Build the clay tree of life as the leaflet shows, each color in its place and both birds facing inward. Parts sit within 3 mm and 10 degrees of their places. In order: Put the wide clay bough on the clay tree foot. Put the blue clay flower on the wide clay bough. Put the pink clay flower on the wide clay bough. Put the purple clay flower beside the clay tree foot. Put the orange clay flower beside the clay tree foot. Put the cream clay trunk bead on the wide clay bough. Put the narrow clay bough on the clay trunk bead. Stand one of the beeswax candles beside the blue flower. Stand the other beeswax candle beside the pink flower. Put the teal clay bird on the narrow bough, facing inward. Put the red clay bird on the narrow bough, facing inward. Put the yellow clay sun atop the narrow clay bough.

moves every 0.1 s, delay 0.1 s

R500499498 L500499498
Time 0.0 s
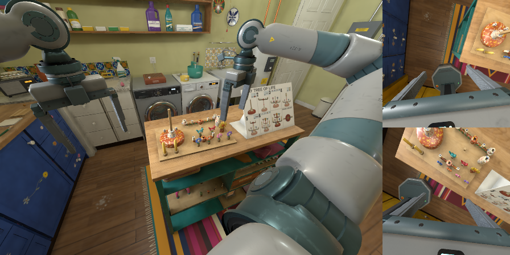C536 R543569366500600500573500568128e619518331 L431566323500600500573500568128e380514256

R500497498 L500497498
R500492498e499494501 L500492498e501494502
R500485499e499486501 L500485498e501487502
R500477499e499479501 L500477498e501479501
R500471498e498474501 L500471498e502475501
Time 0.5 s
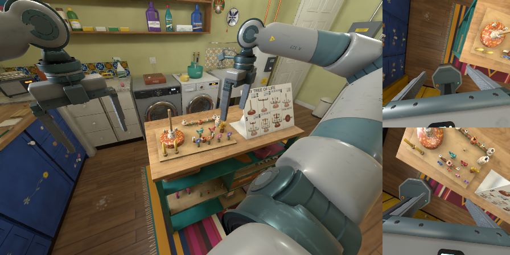C536 R543568366500600500573500568128e619517331 L431565323500600500573500568128e380513256

R500469498e498473501 L500470498e502474501
R500470498e499473501 L500471498e502475502
R500472498e499474501 L500473499e501475502
R500473498e499474501 L500473499e501475502
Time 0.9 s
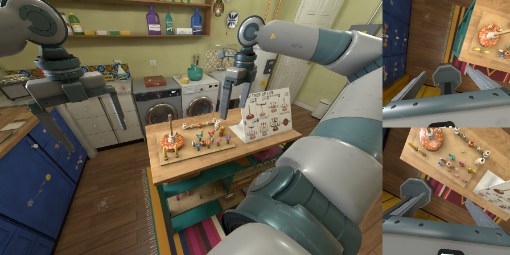C536 R543567366500600500573500568128e619516331 L431564323500600500573500568128e381512256

R500473498e499474501 L500473499e501475502
R500473498e499474501 L500473498e501475502
R500473498e499474502 L500473498e501475501
R500474499e499475502 L500474498e500475501
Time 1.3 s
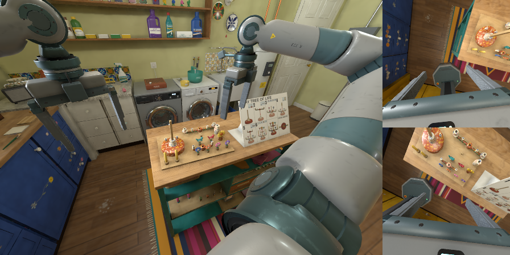C536 R543567366500600500573500568128e619516331 L431564323500600500573500568128e381512256

R500473499e499474502 L500474498e500475502
R500473499e499474502 L500473498e500474502
R500471498e499473501 L500472498e501474502
R500473498e499474501 L500474498e501475502
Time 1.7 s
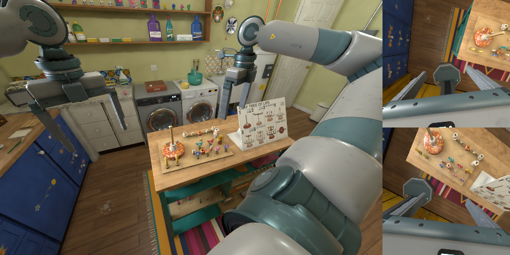C536 R543567366500600500573500568128e619516331 L431564323500600500573500568128e381512256

R500478498e500477502 L500478498e500478502
R500486498e500484503 L500486498e499484502
R500493498
hold
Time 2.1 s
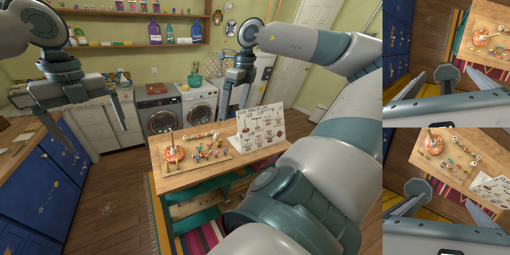C536 R543569366500600500573500568128e619518332 L431566323500600500573500568128e380514256

hold
hold
hold
L500498498
hold
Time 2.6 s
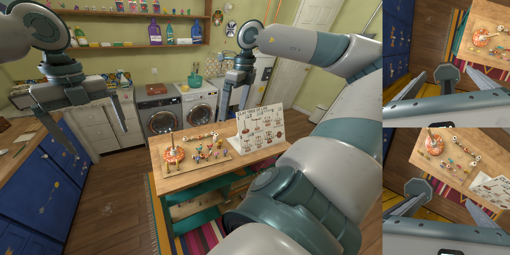C536 R543569366500600500573500568128e619518331 L431566323500600500573500568128e380514256

hold
R501499499500501500500
R501499500500502501500
R502499501500503501500
R503499502500503501500
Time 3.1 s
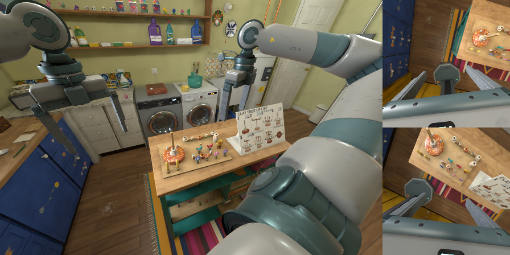C536 R544569367499600499575501567128e620519331 L431566323500600500573500568128e380514256

R504499502500504501500
R505500503500505502500
R505500504500507503500
R506500505500508503500e504512501
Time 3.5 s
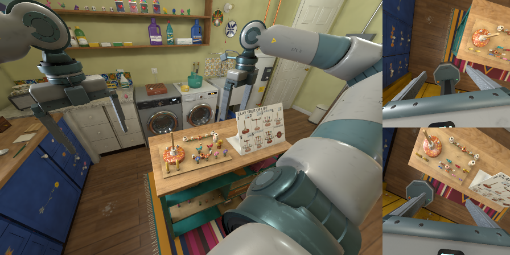C536 R545569368497600499578503562128e621521331 L431566323500600500573500568128e380514256

R507501506500509503500e505514501
R507502507500509503500e505516502
R507502508499510503500e504514502
R507503509499510503500e504515502
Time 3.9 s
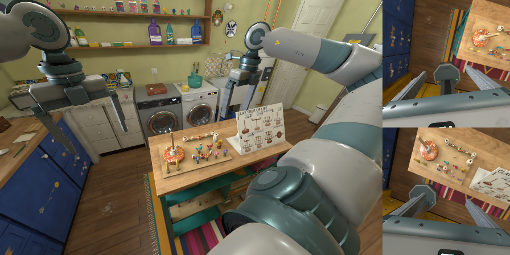C536 R547570371493600499584506553128e623526330 L431566323500600500573500568128e380514256

R507503509499511504500e504516502
R507504510499511504500e504518503
R507505510498512504500e504521504
R507506511498513504500e502520505 L500499498
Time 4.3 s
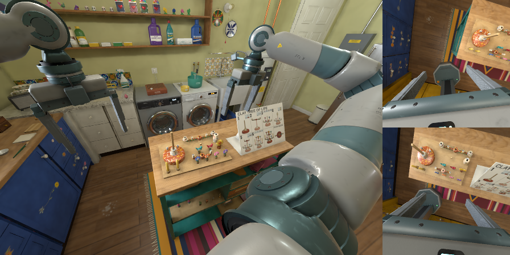C536 R550572375488599499590512542128e625531330 L431566323500600500573500568128e380514256

R506506512498513504500e502521505
R505506513498513504500e500521507
R504507513497513504500e499521508
R503507513497513504500e498521509
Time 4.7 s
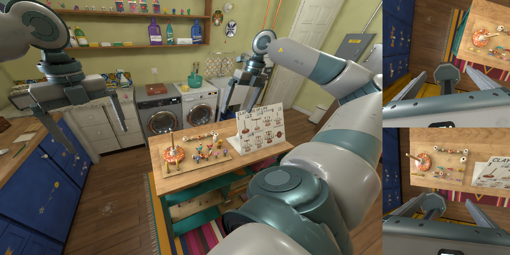C536 R552574380482598498595518527128e626538331 L431566323500600500573500568128e380514256

R501508514497513504500e496521511
R500508514497513503500e495522512
R499508514496514503500e493520513
R498507515496514503500e492520514
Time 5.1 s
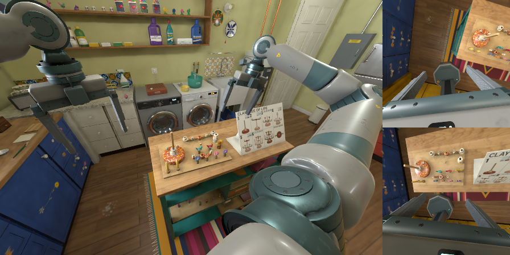C536 R552577385478597497597523510128e625545334 L431566323500600500573500568128e380514256

R497506515496513503500e491520515
R495506516496513502500e490517515
R494505516497513501500e490515515
R494504516497513501500e488511516
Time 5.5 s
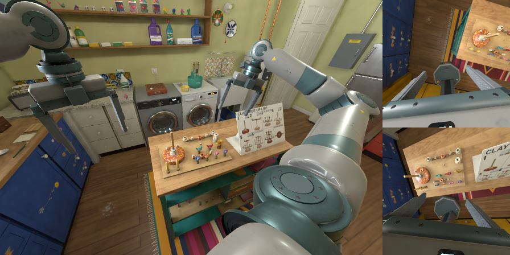C536 R551580391474596495596526494128e622551339 L431566322500600500573500568128e380514256

R492502516497512501500e488510516
R492501516497512500500e486507516
R491500516497512500500e486504516
R491499516497513499500e484502516
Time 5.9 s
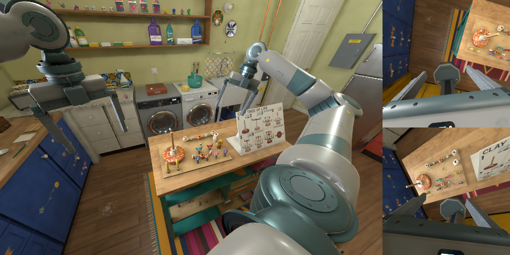C536 R548581397473596495594526479128e618553343 L431566322500600500573500568128e380514256

R488498515497513499500
R484499513496513499500
R479500510495513498500e480497519 Le502502502
R475501508495513497500e477493518
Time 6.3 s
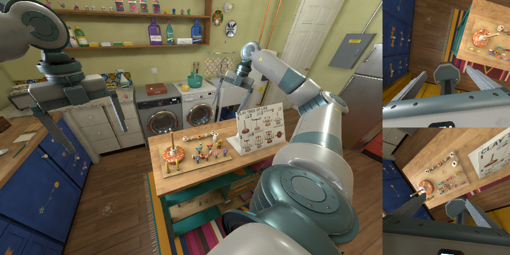C536 R543581402473596494590523464128e613554349 L431566322500600500573500568128e380514256

R472499508494514496500e475487519
R469498507494516495500e474484520
R469496506495517494500e473479519
R473496504496516494500e476479516
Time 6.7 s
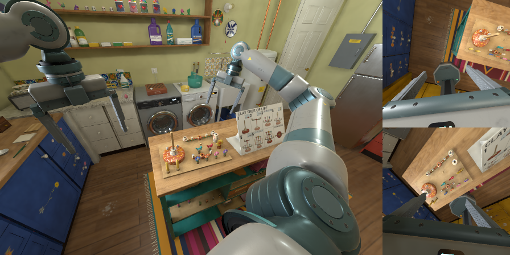C536 R534581405477597492584516448128e605549355 L431566322500600500573500568128e380514256

R477495502497515494500e480480512
R481494501497514494500e481479510
R484493500498514494500e482478509
R486492500498514494500e483477507
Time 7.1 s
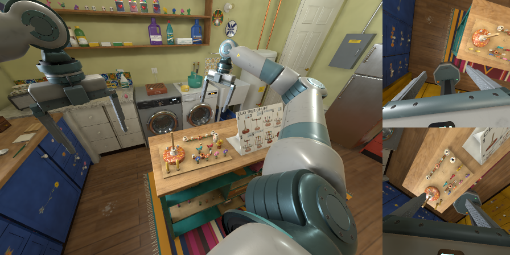C536 R527580406482598492575508434128e599542358 L431566322500600500573500568128e380514256

R488491500499515494500e484474505
R492491501500515494500e486474503
R495489501501515494500e489477501
R498489501501514494500e490478500
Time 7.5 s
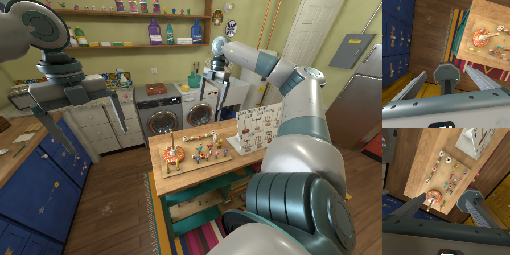C536 R524577407488599493562502422128e595534359 L431566322500600500573500568128e380514256

R500489501501513495500e491478499
R501489502501513495500e491477498
R502489502502513495500e492477497
R503489501502512496500e493480497
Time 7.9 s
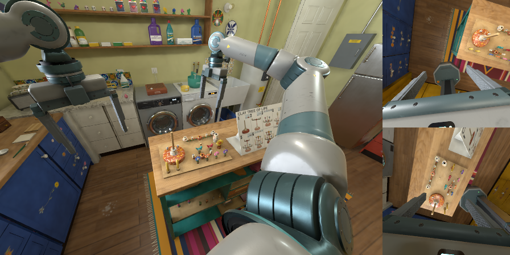C536 R524574408494600496549499413128e593527358 L431566322500600500573500568128e380514256

R504490501502511496500e494483497
R505490500502510497500e495484497
R505491500502509497500e495486498
R505492500501507497500e495487498
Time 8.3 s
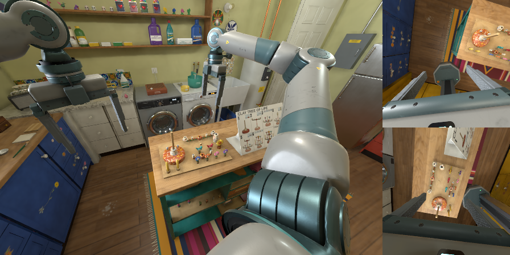C536 R526571409497600498538500407128e592521357 L431566322500600500573500568128e380514256

R504493500501506498500e495489498
R503494500501505498500
R503495500501504499500
R502496499501503499500
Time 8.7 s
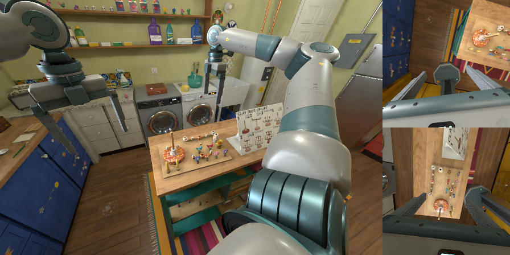C536 R527569410500600499532500405128e591518356 L431565322500600500573500568128e380514256

hold
hold
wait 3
R500498497
R500497496
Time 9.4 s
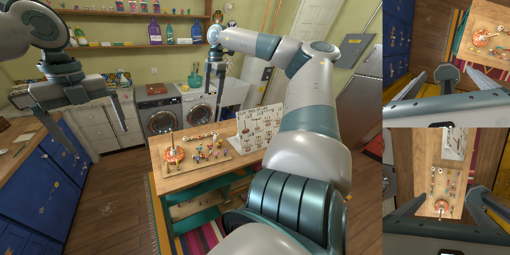C536 R527569410500600500530500405128e591518356 L431565322500600500573500568128e380514256

hold
hold
hold
hold
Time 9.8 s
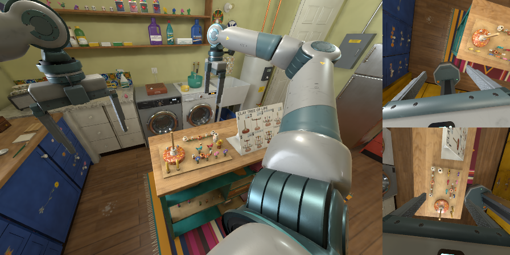C536 R527569409500600500530500405128e592518356 L431565322500600500573500568128e380514256

R499509501
R497522505e497516509
R495542510e496531515
R494558515500500500494e495539517
R493570518e493535515
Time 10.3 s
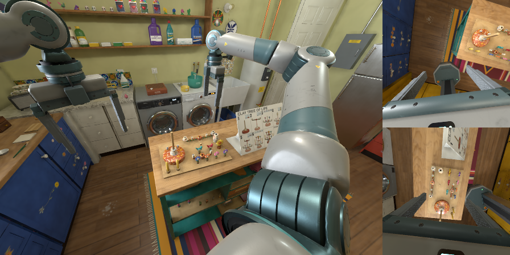C536 R526578412500600500530500405128e591527360 L431566322500600500573500568128e380514256

R492574520500500501472e489527514
R491575521e484520514
R491575523501500501471
R490575525
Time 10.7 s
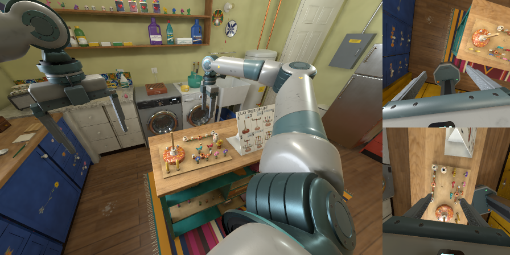C536 R523604419500600499530499405079e586535364 L431566322500600500573500568128e380514256

R490575526501500500483
R489574528
R489574529e457523519
R488572528502500501500
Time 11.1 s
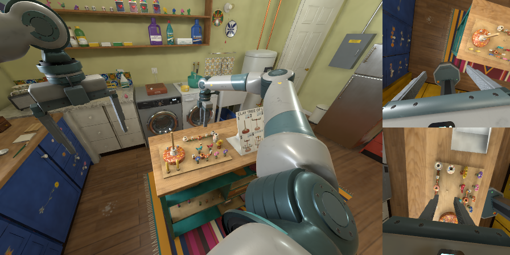C536 R520630429501600498530498405049e575542370 L431566322500600500573500568128e380514256

R489567526
R492554519
R495540512e478530507
R497522505e490522503
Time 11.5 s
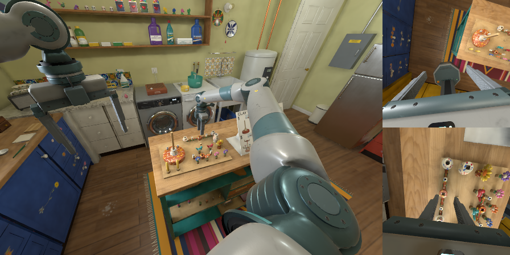C536 R517652437500600499530499405049e564552374 L431566322500600500573500568128e381514255

R499510501e496517502
Re498510501
hold
hold
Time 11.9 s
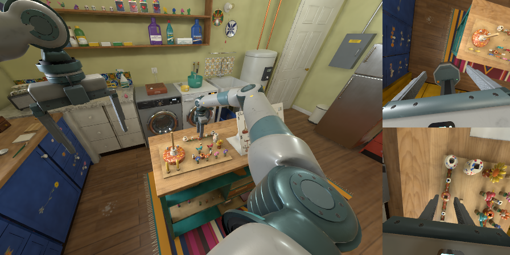C536 R516656438500600500530500405049e564555374 L431565322500600500573500568128e380514256

hold
hold
hold
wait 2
R499507498
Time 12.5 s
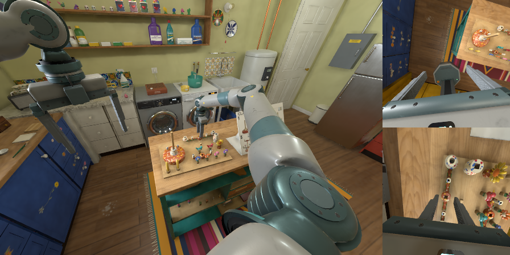C536 R516656438500600500530500405049e564555374 L431565322500600500573500568128e381514256

R499515499
R499519498
R499517499
R500511498
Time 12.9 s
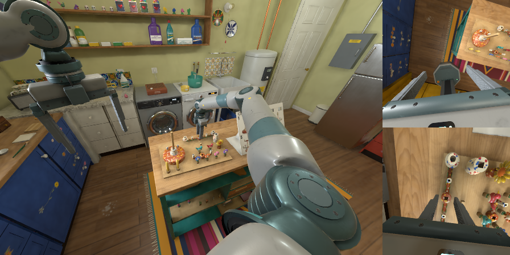C536 R516662438500600500530500405049e562558375 L431565322500600500573500568128e381514255

R500506498
hold
hold
hold
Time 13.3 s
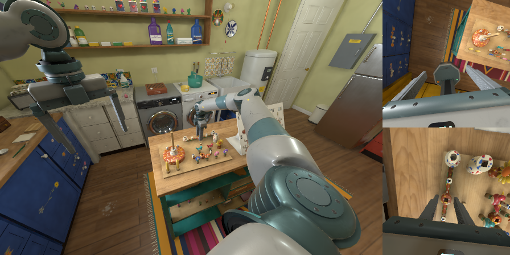C536 R516664438500600500530500405049e562559375 L431565322500600500573500568128e381514256

R501499499500500500487
hold
hold
R500498498
R500498498500500500485
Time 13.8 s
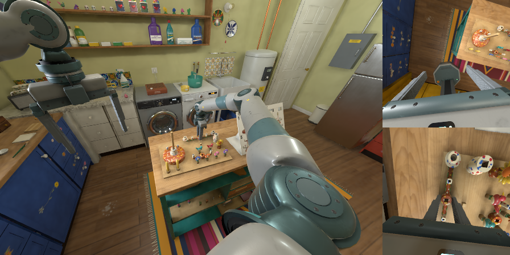C536 R516664438500600500530500405036e562559375 L431565322500600500573500568128e381514256

hold
hold
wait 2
R500498498501500500490
hold
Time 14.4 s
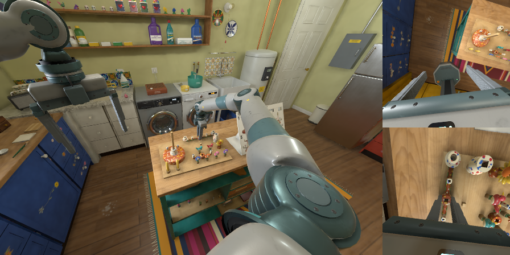C536 R516664438500600500530500405027e562559375 L431565322500600500573500568128e381514256

hold
hold
R500496498
R500493498
R500487498
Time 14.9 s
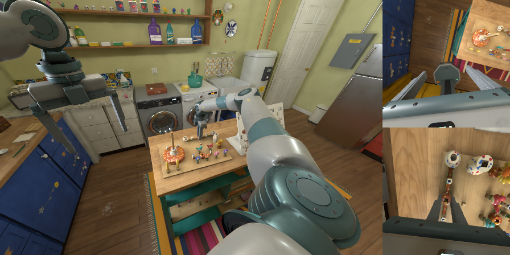C536 R516664438500600500530500405027e562559375 L431565322500600500573500568128e381514255

R499482498
R494472498
R488462498
R477451493
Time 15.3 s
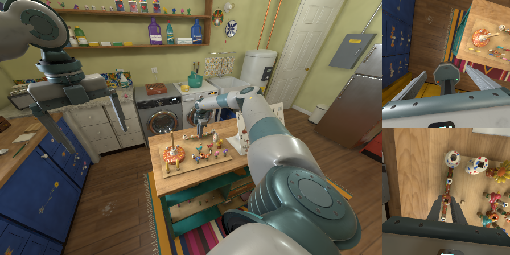C536 R515657438500600500530501405027e564555374 L431565322500600500573500568128e380514255

R468444488
R461441480
R459442473
R458444466
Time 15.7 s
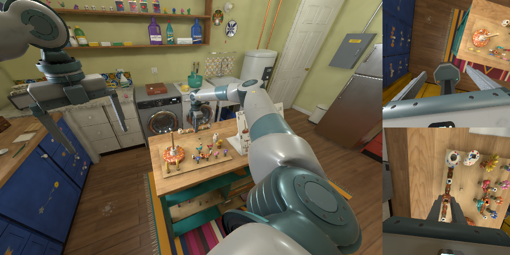C536 R504639434500600501530501405027e562547374 L431565322500600500573500568128e381514255

R458448461
R459451456e486473499
R459455453
R460458449
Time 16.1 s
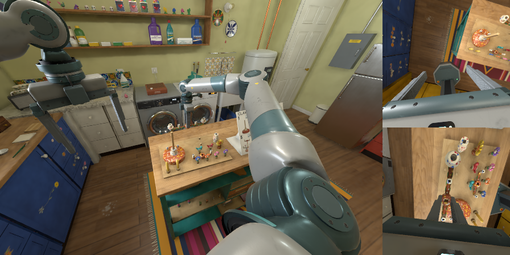C536 R490622421500600501530501405027e560537373 L431565322500600500573500568128e381514256

R461462446
R464467444
R467474446e482481498
R475488457
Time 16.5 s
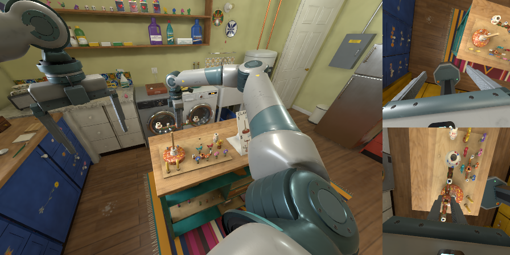C536 R477610404500600501530501405027e556531373 L431566322500600500573500568128e381514256

R484500471
R492505484
hold
hold
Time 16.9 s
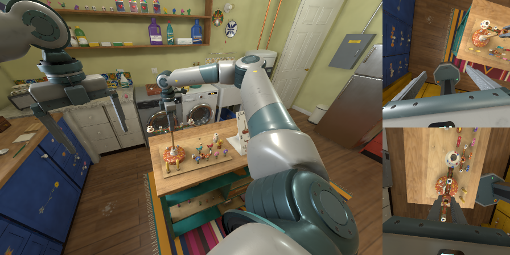C536 R472610395500600501530500405027e554529373 L432566322500600500573500568128e381514256

R500499498
hold
hold
hold
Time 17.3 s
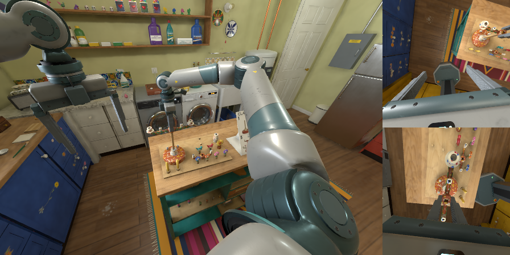C536 R472610395500600500530500405027e553529373 L432566322500600500573500568128e381514256

hold
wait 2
R500501498
R499504498499500500500
R499506498
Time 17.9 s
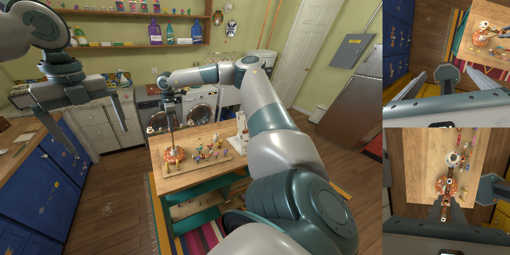C536 R472611395500600500530500405027e553530373 L432566322500600500573500568128e381514256

R500507498
R500510499
R501514499
R500522498
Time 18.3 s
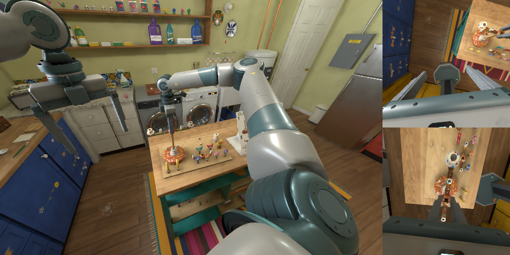C536 R471615395500600499530499405027e553532373 L432566322500600500573500568128e381514256

R500531498
R500543498
R500552498e490521505
R500553498
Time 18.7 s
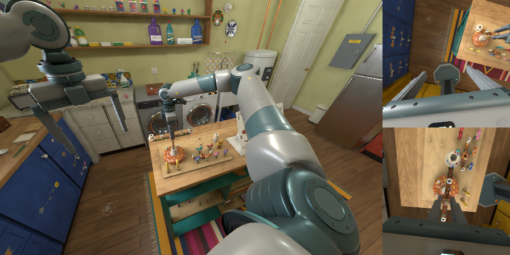C536 R471629395500600499530499405027e551538375 L432566322500600500573500568128e381514256

R499547498
R500537498
R500529498
R500519498
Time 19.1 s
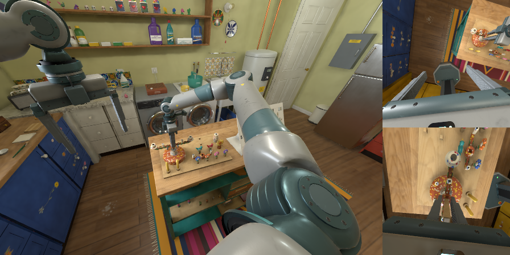C536 R471643395500600499530499405027e549544376 L432566322500600500573500568128e381514256

R500512498
hold
hold
hold
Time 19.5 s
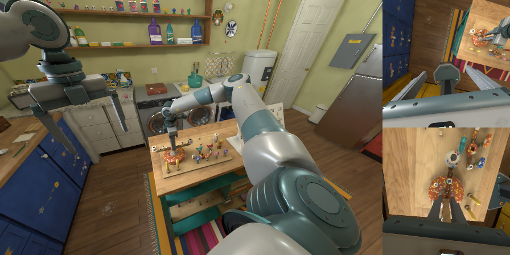C536 R471646395500600500530500405027e548545376 L432565322500600500573500568128e381514256

R500500498500500500519
hold
hold
R500499499
hold
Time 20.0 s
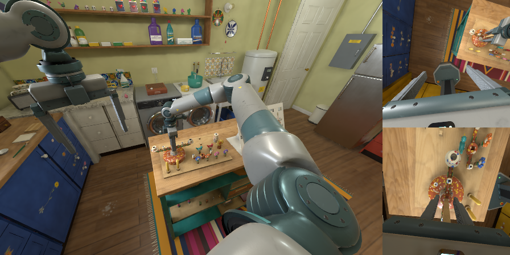C536 R471647395500600499530500405046e548546376 L432566322500600500573500568128e381514256

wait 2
R500495498
R500491498
R500485498
R502480499
